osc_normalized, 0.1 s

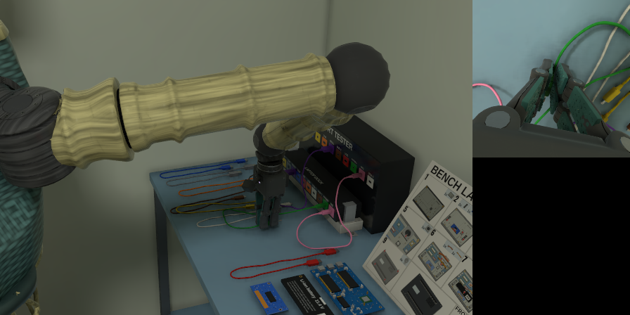R 676 -321 32, 0 1 -100, 55 83 0, 9. Base. Camera -470 -927 862, 76 47 -45, 53 -85 2

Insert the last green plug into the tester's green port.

[-0.011, -0.015, 0.121, 0.000, 0.000, 0.000, 1.00, 0.000, 0.000, 0.000]
